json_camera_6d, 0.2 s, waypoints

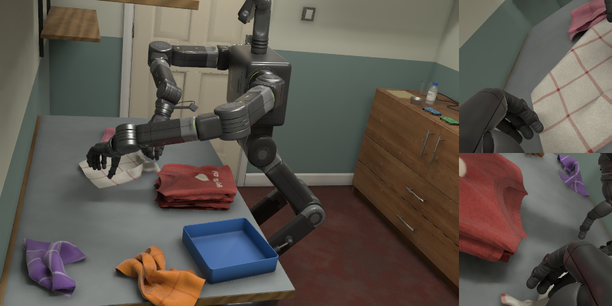R -252 5 1706, -13 91 40, -25 36 -90, 25, tips 15 28 124, 21 67 126, 4 69 125, -13 68 121, -28 70 109. L -396 55 1555, -27 81 52, 62 56 -55, 34, tips 15 -22 124, 21 -71 126, 4 -72 125, -12 -72 121, -27 -74 109. Base. Camera 784, 13 -91 -40
{"right": {"position": [-0.252, 0.005, 1.706], "rotation": [0.959, 0.216, -0.184, -0.253, 0.356, -0.900], "gripper": 0.025, "thumb": [0.015, 0.028, 0.124], "index": [0.021, 0.067, 0.126], "middle": [0.004, 0.069, 0.125], "ring": [-0.013, 0.068, 0.121], "little": [-0.028, 0.070, 0.109]}, "left": {"position": [-0.396, 0.055, 1.555], "rotation": [0.741, -0.172, 0.649, 0.616, 0.560, -0.555], "gripper": 0.034, "thumb": [0.015, -0.022, 0.124], "index": [0.021, -0.071, 0.126], "middle": [0.004, -0.072, 0.125], "ring": [-0.012, -0.072, 0.121], "little": [-0.027, -0.074, 0.109]}, "base": [0.000, 0.000, 0.000]}

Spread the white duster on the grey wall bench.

{"right": {"position": [-0.251, 0.024, 1.708], "rotation": [0.960, 0.215, -0.180, -0.248, 0.356, -0.901], "gripper": 0.021, "thumb": [0.015, 0.027, 0.124], "index": [0.021, 0.068, 0.126], "middle": [0.004, 0.068, 0.125], "ring": [-0.013, 0.067, 0.121], "little": [-0.028, 0.069, 0.109]}, "left": {"position": [-0.401, 0.069, 1.564], "rotation": [0.740, -0.172, 0.650, 0.616, 0.560, -0.554], "gripper": 0.034, "thumb": [0.015, -0.022, 0.125], "index": [0.021, -0.071, 0.125], "middle": [0.004, -0.072, 0.125], "ring": [-0.012, -0.072, 0.121], "little": [-0.027, -0.074, 0.109]}, "base": [0.000, 0.000, 0.000]}
